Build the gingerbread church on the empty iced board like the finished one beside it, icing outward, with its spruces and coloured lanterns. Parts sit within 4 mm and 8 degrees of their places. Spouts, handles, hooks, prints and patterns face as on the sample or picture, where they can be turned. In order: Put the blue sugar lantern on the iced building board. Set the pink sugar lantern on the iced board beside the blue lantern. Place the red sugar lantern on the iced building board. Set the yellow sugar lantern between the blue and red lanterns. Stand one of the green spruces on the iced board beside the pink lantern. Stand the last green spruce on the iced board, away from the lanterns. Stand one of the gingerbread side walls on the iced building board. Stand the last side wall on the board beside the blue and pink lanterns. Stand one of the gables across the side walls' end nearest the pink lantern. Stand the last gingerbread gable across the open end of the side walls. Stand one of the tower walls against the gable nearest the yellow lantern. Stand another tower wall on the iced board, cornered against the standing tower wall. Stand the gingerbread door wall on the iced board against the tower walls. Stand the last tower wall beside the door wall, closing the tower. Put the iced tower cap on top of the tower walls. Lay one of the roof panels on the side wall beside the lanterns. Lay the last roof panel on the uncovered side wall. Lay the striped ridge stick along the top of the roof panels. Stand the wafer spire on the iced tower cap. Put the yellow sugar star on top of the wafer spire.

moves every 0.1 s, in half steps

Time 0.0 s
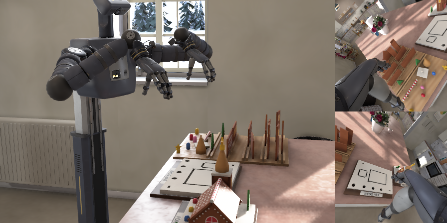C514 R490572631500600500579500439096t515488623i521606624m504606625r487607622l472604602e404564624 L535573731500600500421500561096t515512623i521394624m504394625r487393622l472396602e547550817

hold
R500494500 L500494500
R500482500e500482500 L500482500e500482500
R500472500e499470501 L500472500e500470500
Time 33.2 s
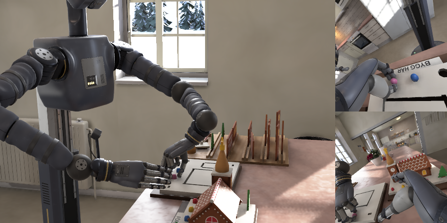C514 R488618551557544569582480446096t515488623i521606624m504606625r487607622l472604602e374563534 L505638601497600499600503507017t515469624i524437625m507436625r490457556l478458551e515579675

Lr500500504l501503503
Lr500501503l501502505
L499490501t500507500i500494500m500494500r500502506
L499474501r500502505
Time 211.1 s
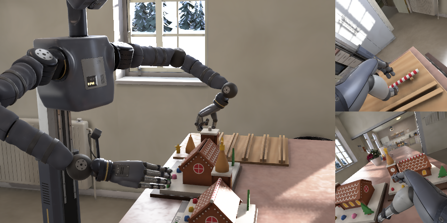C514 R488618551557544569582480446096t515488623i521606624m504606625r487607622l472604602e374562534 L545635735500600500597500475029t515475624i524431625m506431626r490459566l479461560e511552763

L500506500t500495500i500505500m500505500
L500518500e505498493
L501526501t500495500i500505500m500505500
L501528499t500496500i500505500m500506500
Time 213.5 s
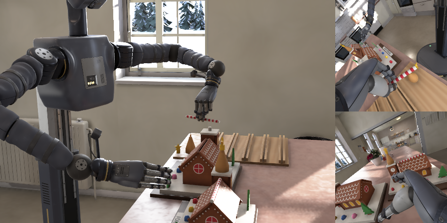C514 R488618551557544569582480446096t515488623i521606624m504606625r487607622l472604602e374562534 L535607684499600504546497589005t515465624i524444625m507445626r490458557l478459552e507546767

L485464387500438500500
L485468387499440499500r500499499l500499499
L486470386499442499500
L489472383499444499500
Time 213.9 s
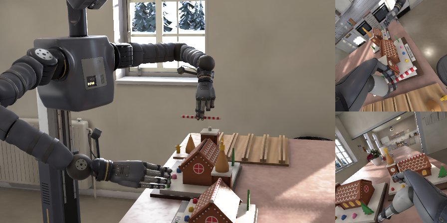C514 R488618551557544569582480446096t515488623i521606624m504606625r487607622l472604602e374562534 L532600659497600504504496600005t515465624i524444625m507445626r490458556l478458551e514544760

L492474383499446499500
L494478382499444499500e553478404
L494484382497440497500
L496488382499436496500
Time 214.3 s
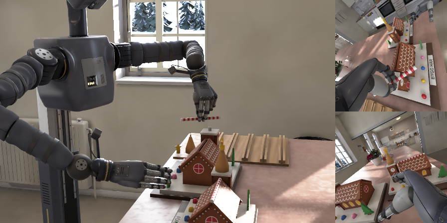C514 R488618551557544569582480446096t515488623i521606624m504606625r487607622l472604602e374562534 L530596634497600502461497592005t515465624i524444625m507445626r490457556l478458551e525540740

L498494384499430496500
L499502388499426496500
L497510395499426496500
L498520411499428496500e497506353
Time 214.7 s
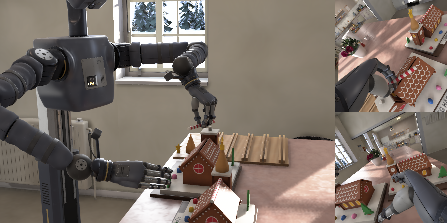C514 R488618551557544569582480446096t515488623i521606624m504606625r487607622l472604602e374562534 L530596613498600500423498564005t515465624i524444625m507445626r490457556l478458551e531540708

L498532432500434494500e488514379
L499538457499450496500e484520407
L500538482500468497500t502485495i499507498m498509495
L502526496500482500500
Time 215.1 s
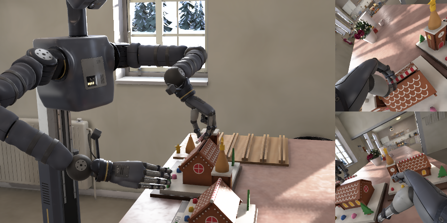C514 R488618551557544569582480446096t515488623i521606624m504606625r487607622l472604602e374562534 L530604603500600500404500529005t516465624i524444626m506445626r490457556l478458551e529544688

L500514500500492500500
L500502500
hold
Lm500508496
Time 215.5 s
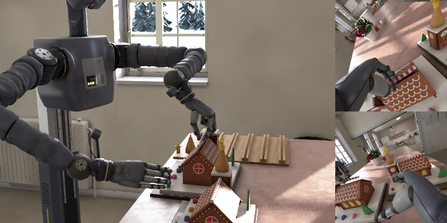C514 R488618551557544569582480446096t515488623i521606624m504606625r487607622l472604602e374562534 L530605603500600500404500527005t516465624i524444626m505445625r490457556l478458551e528545687

L501502501497504500500
L504508502493508501500
L504514502494508503500
L501512501
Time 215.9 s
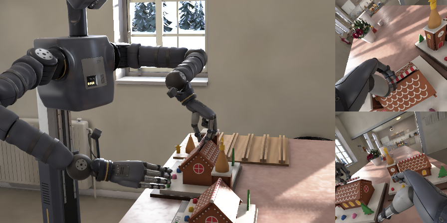C514 R488618551557544569582480446096t515488623i521606624m504606625r487607622l472604602e374562534 L530607603499600497405500532005t516465624i524444626m506445626r490457556l478458551e529546689

L500510500500502500500
L499508499
L500506500
hold
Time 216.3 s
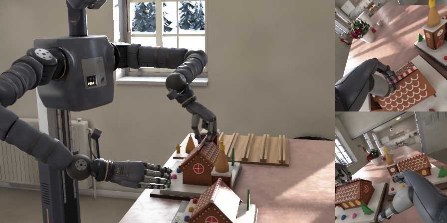C514 R488618551557544569582480446096t515488623i521606624m504606625r487607622l472604602e374562534 L531609602499600497405500532005t516465624i524444626m506445626r490457556l478458551e529547690

hold
hold
hold
Lt500492498i499504499m500504499
L500498500t500499500i500501500m500501500
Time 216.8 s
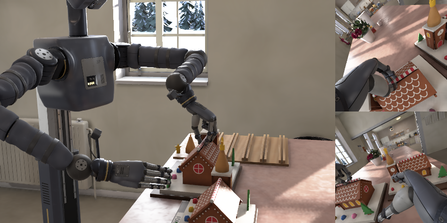C514 R488618551557544569582480446096t515488623i521606624m504606625r487607622l472604602e374562534 L531609603499600497405500532006t516466624i524444626m506445626r490457556l478458551e529547690

Lt500502500i500498500m500499500
L500498500t500503500i500497500m500497500
Lt500503499i500496499m500496499
Lt500505500i500493500m500492500r500501502l500501501
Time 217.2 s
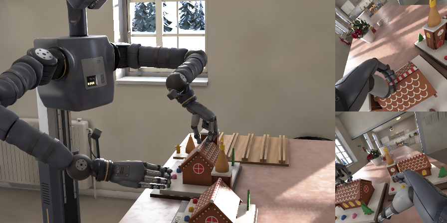C514 R488618551557544569582480446096t515488623i521606624m504606625r487607622l472604602e374562534 L531608602499600497405500532013t516469624i524441625m506441626r490457556l478458551e529547690

Lt500502500r500503503l501503503
Li499496500m500496500r500502506l500501504
L500492500t500504500i499494500m500494500r500501504l500501503
L500474500t500513500i499486500m500487500r500500503l501500506
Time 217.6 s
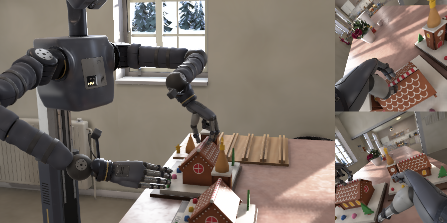C514 R488618551557544569582480446096t515488623i521606624m504606625r487607622l472604602e374562534 L531607602499600497405500532024t516473624i524434626m506434626r490460561l478460555e529547690

L498458504t499521500i500479500m500479500r500500502
L499454511500504500500t500524500i500476500m500476500r500500502l501501504
L500458530500508500500m500483499r500500502e507472534
L502462560499512501500r500500502e511470569
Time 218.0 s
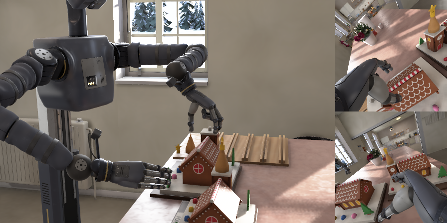C514 R488618551557544569582480446096t515488623i521606624m504606625r487607622l472604602e374562534 L530598607499600497407500536074t515497625i524408626m506409626r490460564l479461559e530542694

L505470592500514503500r500500502
L507478615501516504500
L508486622501518504500
L512496624503520503500e479502648
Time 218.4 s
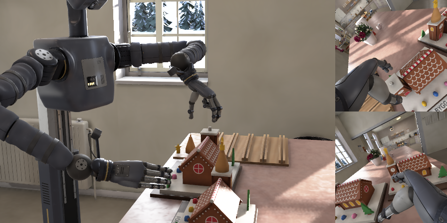C514 R488618551557544569582480446096t515488623i521606624m504606625r487607622l472604602e374562534 L532593632496600497412498548077t515499625i524407626m506407625r490460565l479461560e530540720

L513510623501522501500e463506644
L512526618501522501500e450512642
L507540615503522500500e438520631
L495550612501522499500e428518624
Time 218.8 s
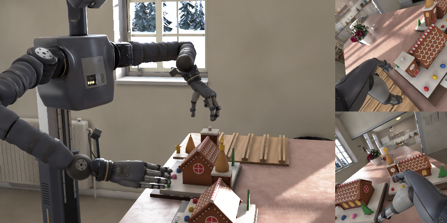C514 R488618551557544569582480446096t515488623i521606624m504606625r487607622l472604602e374562534 L534600658496600499421498562077t515499625i524407626m506407625r490460565l479461560e520542751

L481558608500520497500
L469558603502518496500
L461560597502516496500
L460556584500514497500
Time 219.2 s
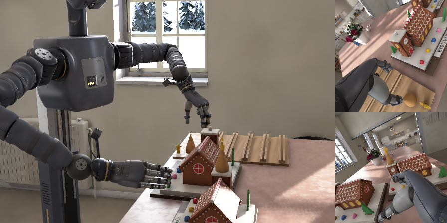C514 R488618551557544569582480446096t515488623i521606624m504606625r487607622l472604602e374562534 L527613680499600500430500572077t515499625i524407626m506407625r490460565l479461560e501545773

L468550563500512497500
L480542537
L491530516500502500500
L498514504
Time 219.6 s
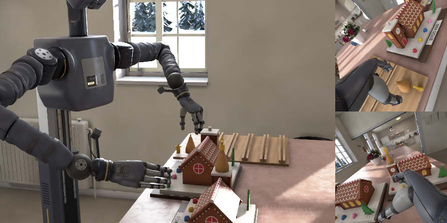C514 R488618551557544569582480446096t515488623i521606624m504606625r487607622l472604602e374562534 L523620687500600499434501575077t515499625i524407626m506407625r490460565l479461560e491545780

hold
hold
hold
L500510500t500495500i500503500m500505500
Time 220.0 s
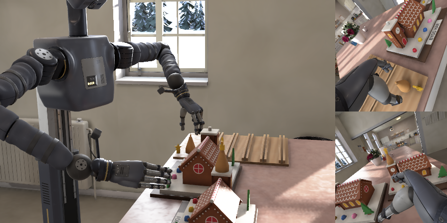C514 R488618551557544569582480446096t515488623i521606624m504606625r487607622l472604602e374562534 L523621687500600499434501575077t515499625i524407626m506407625r490460565l479461560e491545780

L501524499501500501500
L500534500m500505500
L500540500t499496500i500503500m500505500
L500544500t499496500i500503500m500505500
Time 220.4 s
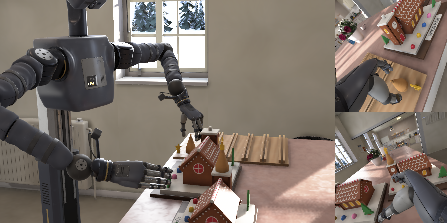C514 R488618551557544569582480446096t515488623i521606624m504606625r487607622l472604602e374562534 L523629687499600500434500575066t515493625i524411626m506414625r490460565l479461560e495546778

L500544500t500496500m500505500
L499544501t500496500i500503500m500505500
L500542500t500496500i500503500m500505500
L501536501t500496500i500503500m500505500
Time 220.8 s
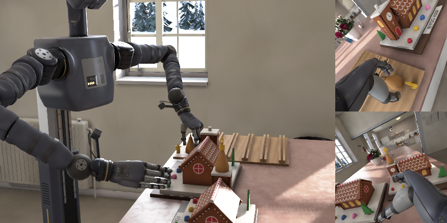C514 R488618551557544569582480446096t515488623i521606624m504606625r487607622l472604602e374562534 L523638687499600500434500575056t515489625i523415626m506420625r490460565l479461560e499548775

L500528500t500496500i500503500m500505500
L500516500t500496500i500503500m500505500
Lt500496500i500504500m500505500
Lt500496500i500504500m500505500
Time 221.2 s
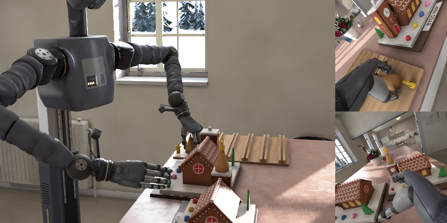C514 R488618551557544569582480446096t515488623i521606624m504606625r487607622l472604602e374562534 L523641687499600500434500575048t515485625i523418626m506425625r490460565l479461560e501550773

Lt500496500i500504500m500505500
Lt500496500i500505500m500505500
Lt500501500i500505500m501500500
Li500506500m500499500
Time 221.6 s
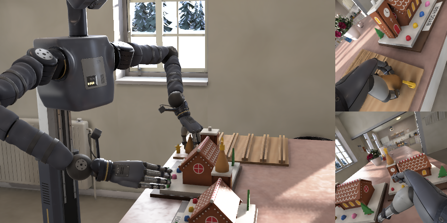C514 R488618551557544569582480446096t515488623i521606624m504606625r487607622l472604602e374562534 L523641687500600500434500575042t515483625i523424626m506428626r490460565l479461560e501550773

L499496501i500506500
L499482501i500506500
L501466499i500507500
L505456490500502500500t500497500i500502500m500501500
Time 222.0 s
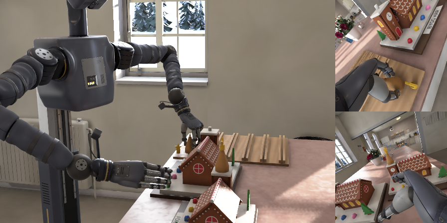C514 R488618551557544569582480446096t515488623i521606624m504606625r487607622l472604602e374562534 L523636687500600500434500575039t515484625i523432626m506428626r490460565l479461560e499548774

L509454484501504499500t500491499i500503499m500504499r500500499l500499499
L520444463501504499500t501486498i500505498m500508498r500500497l500500497
L533432444501504499500t500494500i500506500m500505500r500500501l500500501
L536420430500506500500t500503500m500504500l500500501e546490461
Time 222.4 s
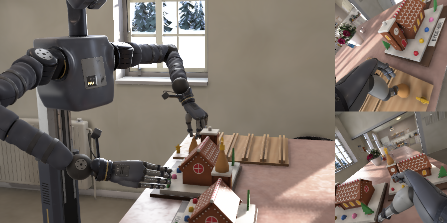C514 R488618551557544569582480446096t515488623i521606624m504606625r487607622l472604602e374562534 L528623677500600501436500577024t516474624i524437625m506434625r490460565l479461559e502548772

L532414425500506500500i500503501m500503501e552482453
L525412423501506499500i500505500m500504500
L520412423501506499500i500506499m500504500
L517414417500506500500i500506499m500505500
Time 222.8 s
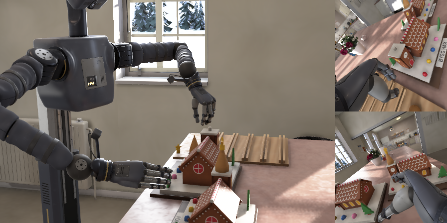C514 R488618551557544569582480446096t515488623i521606624m504606625r487607622l472604602e374562534 L534603660501600502440499580025t515480624i524442625m506438625r490460566l479461560e513543761

L516424410499506501500i500505500m500504500
L517442402499506501500i500504500m500504500
L517462399497504500500i500504500m500505500e546474408
L513486413497504500500i500504500
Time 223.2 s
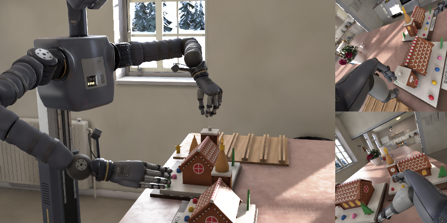C514 R488618551557544569582480446096t515488623i521606624m504606625r487607622l472604602e374562534 L537592639500600500443500582020t515480624i524447625m506444625r490460566l479461560e524537742

L509504435m500505500
L505518466m500505500
L503526489t500493500i499502499m500502499r500500499
L500518500t501487498i499505498m500503498r500500497l500500498
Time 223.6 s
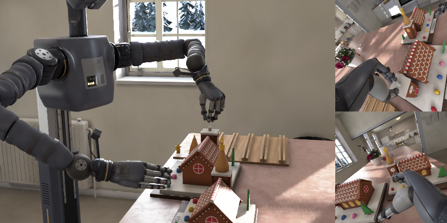C514 R488618551557544569582480446096t515488623i521606624m504606625r487607622l472604602e374562534 L538596632500600500444500583013t515477624i523450625m506448625r490460566l479461559e528538733

L500506503t500492500i501500500m500501500r499500500l501500500
Lt500495501i501499501r500500501
L500500500t499497501l500500501
Lt500495500
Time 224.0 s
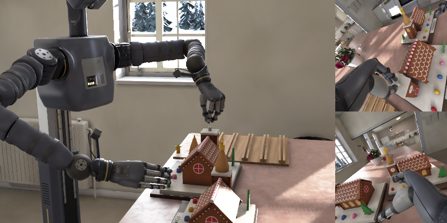C514 R488618551557544569582480446096t515488623i521606624m504606625r487607622l472604602e374562534 L539597632500600500444500583005t515469624i524450626m506449625r490460566l479461559e528539733

Lt500493500i500499500m500498500
L500494506500502500500t500503500i500487500m500485500
L499486511t500514500i500476500m500477500
L498486528499504501500t500523500i500473500m500475500
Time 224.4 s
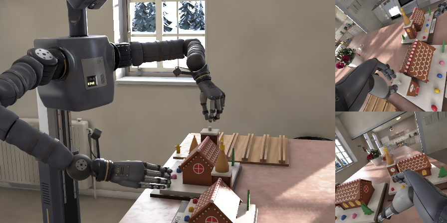C514 R488618551557544569582480446096t515488623i521606624m504606625r487607622l472604602e374562534 L539595634500600500445500583025t515474624i524434626m506433625r490460566l479461559e527538735

L496494549499508501500i499481500m500480500
L496506573500508500500i500488500
L494516595500508500500
L489530604499508501500
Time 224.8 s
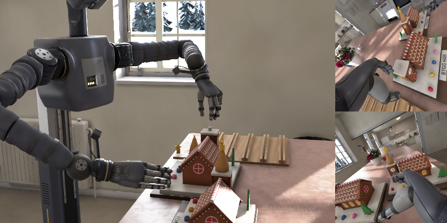C514 R488618551557544569582480446096t515488623i521606624m504606625r487607622l472604602e374562534 L537597651500600499450501587055t515488624i524418626m506417625r490460566l479461559e520540750

L482544602499510501500
L472554595501510501500
L466562587503510500500
L465564577501510499500
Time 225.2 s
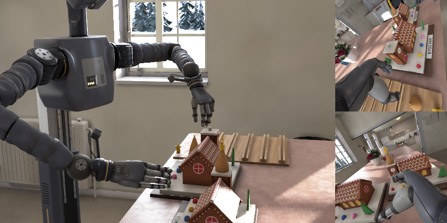C514 R488618551557544569582480446096t515488623i521606624m504606625r487607622l472604602e374562534 L531609672500600499457500590056t515489624i524418626m506417625r490460566l479461559e505544769

L464562567500510500500
L471554548501510501500
L483544526
L495528510
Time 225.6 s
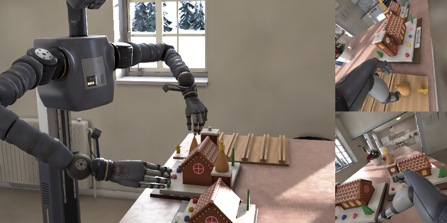C514 R488618551557544569582480446096t515488623i521606624m504606625r487607622l472604602e374562534 L526619681500600500462500592056t515489624i524418626m506417625r490460566l479461559e497546776

L499510501500500500500
hold
L500500500
hold
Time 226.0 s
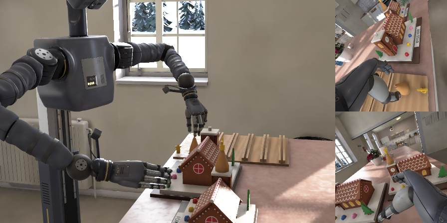C514 R488618551557544569582480446096t515488623i521606624m504606625r487607622l472604602e374562534 L526621681500600500462500592056t515489624i524418626m506417625r490460566l479461559e497546776

L501494501t500509500i500491500m500492500
L501484501t500510500i500489500m500490500
L503482506t500509500
L505490512
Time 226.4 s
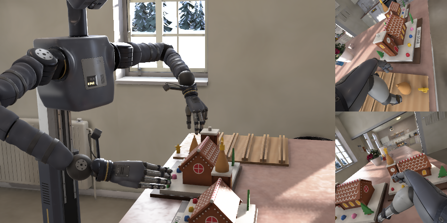C514 R488618551557544569582480446096t515488623i521606624m504606625r487607622l472604602e374562534 L526618682500600500462500592075t515498624i524407626m506408625r490460566l479461559e496545777

L505504512
L503516506
L501518501500502500500
hold
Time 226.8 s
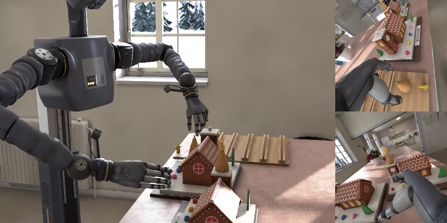C514 R488618551557544569582480446096t515488623i521606624m504606625r487607622l472604602e374562534 L527621683500600500462500593077t515499624i524407626m506407625r490460566l479461559e495545777

hold
hold
Lt500495500i500503500m500505500
Lt500488500i500510500m500512500
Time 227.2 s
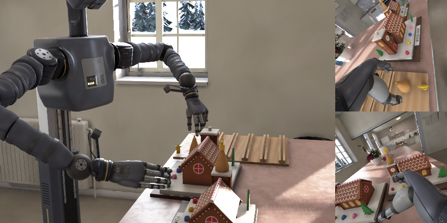C514 R488618551557544569582480446096t515488623i521606624m504606625r487607622l472604602e374562534 L527621683500600500462500593073t515497624i524408626m506410625r490460566l479461559e495545777

L500500500
Lt500496500i500509500m500505500
Lt500497500i500503500m500502500
Lt500499500i499500500m500501500
Lt500493500i499501500m500504500r500500498l500500499
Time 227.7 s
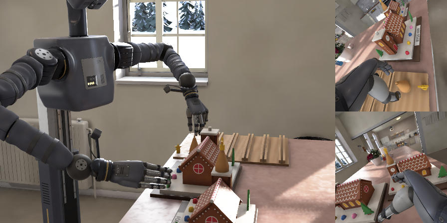C514 R488618551557544569582480446096t515488623i521606624m504606625r487607622l472604602e374562534 L527621683500600500462500593055t515488624i524418626m506419625r490460566l479461559e495545777

Lt500499500m500501500r499500500l501500500
Lt500494499i500505499m500503499r500500499l500500499
Lt500502500i501501500m500499500r500500501l500500501
hold
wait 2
